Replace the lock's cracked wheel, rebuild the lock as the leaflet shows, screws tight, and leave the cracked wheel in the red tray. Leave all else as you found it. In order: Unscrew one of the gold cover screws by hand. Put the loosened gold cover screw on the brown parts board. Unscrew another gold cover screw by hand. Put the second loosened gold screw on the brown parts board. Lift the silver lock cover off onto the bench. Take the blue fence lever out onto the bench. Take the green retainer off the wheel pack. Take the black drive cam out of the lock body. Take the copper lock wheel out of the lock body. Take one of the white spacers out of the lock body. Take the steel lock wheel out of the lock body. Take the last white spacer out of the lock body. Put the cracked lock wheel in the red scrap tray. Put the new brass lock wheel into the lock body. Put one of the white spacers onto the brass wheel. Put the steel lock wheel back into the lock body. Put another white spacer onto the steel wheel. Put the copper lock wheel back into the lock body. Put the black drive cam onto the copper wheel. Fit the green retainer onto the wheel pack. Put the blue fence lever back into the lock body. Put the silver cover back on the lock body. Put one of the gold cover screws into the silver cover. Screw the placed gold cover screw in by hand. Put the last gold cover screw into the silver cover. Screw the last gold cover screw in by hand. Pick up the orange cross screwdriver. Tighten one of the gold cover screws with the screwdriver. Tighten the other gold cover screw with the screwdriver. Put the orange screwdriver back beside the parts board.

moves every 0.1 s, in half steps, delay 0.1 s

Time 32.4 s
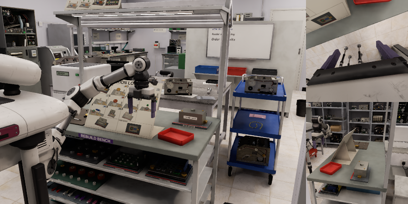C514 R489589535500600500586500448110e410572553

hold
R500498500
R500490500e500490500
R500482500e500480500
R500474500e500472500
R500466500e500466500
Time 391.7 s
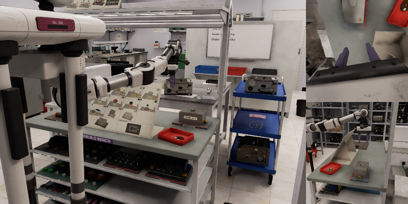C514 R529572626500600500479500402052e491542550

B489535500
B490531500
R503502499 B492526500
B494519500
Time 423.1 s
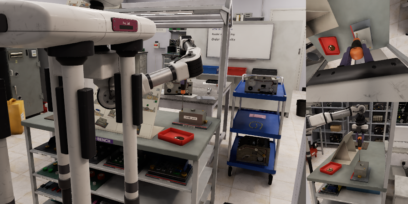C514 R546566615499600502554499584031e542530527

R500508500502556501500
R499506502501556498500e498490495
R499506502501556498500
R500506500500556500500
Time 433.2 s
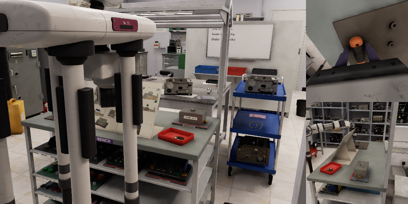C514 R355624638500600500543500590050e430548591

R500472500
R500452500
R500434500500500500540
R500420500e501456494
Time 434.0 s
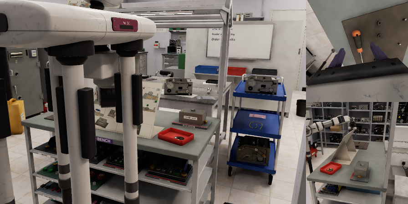C514 R355600638500600500543500590084e431536589

R500466500
R500484500
hold
hold
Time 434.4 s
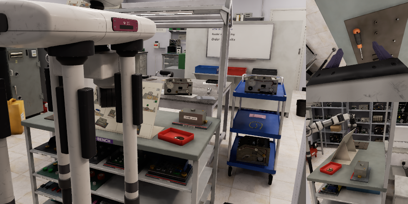C514 R355591638500600500543500590090e430533589

hold
hold
hold
hold
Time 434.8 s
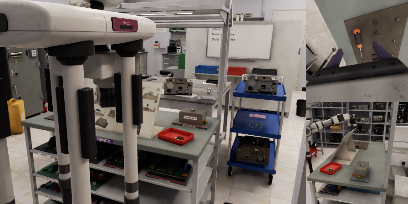C514 R355591638500600500543500590090e430533588

hold
hold
hold
hold
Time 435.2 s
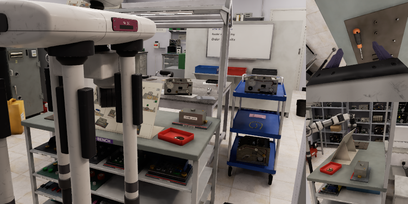C514 R355591638500600500543500590090e430533588

done
